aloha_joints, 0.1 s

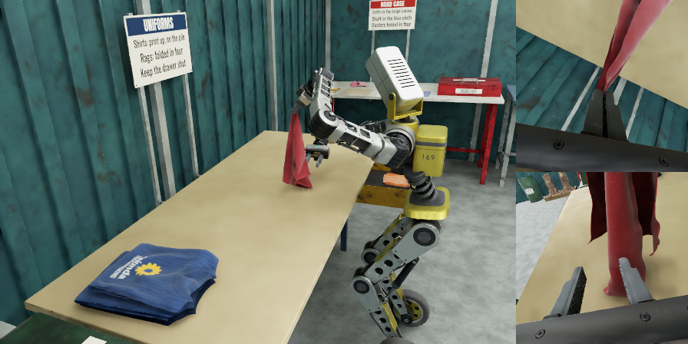R joints 55 46 -65 102 128 -45 -66, 432 -19 927, -1 95 -31, 100 1 0, 44. L joints 121 34 -77 103 85 -87 -102, 480 75 1200, 67 -20 -71, 0 96 -27, 2. Torso joints 346. Base. Camera -108 1711 1620, 40 -84 -37, -91 -41 -5
[2.105, 0.595, -1.350, 1.794, 1.491, -1.514, -1.787, 0.02, 0.963, 0.810, -1.130, 1.783, 2.228, -0.793, -1.153, 0.40, 0.346, 0.000, 0.000, 0.000]

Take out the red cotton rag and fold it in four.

[2.106, 0.595, -1.349, 1.795, 1.491, -1.514, -1.787, 0.03, 0.955, 0.843, -1.146, 1.851, 2.188, -0.712, -1.097, 0.40, 0.346, 0.000, 0.000, 0.000]
